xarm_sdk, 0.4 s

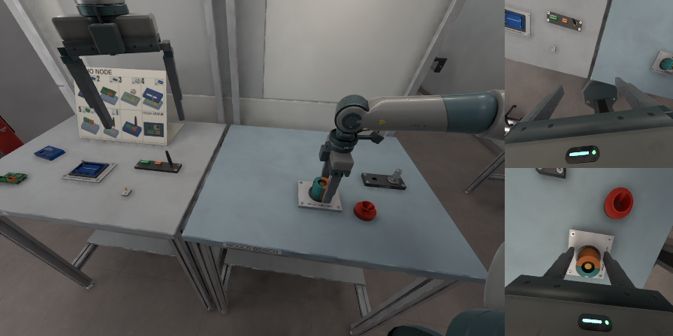R 502 -353 38, 0 0 -100, -92 38 0, 72. L 555 96 321, 0 0 -100, 0 -100 0, 128. Camera 137 -22 519, 72 -18 -67, -25 -97 0
right.set_servo_cartesian([501.8, -352.7, 38.4, 179.8, 0.0, -112.5])
right.set_gripper_position(479)
left.set_servo_cartesian([554.6, 95.8, 321.2, -179.9, 0.1, 0.1])
left.set_gripper_position(850)

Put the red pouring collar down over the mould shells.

right.set_servo_cartesian([501.5, -353.2, 48.7, 179.8, 0.0, -112.5])
left.set_servo_cartesian([554.0, 96.0, 321.5, -180.0, 0.1, 0.2])
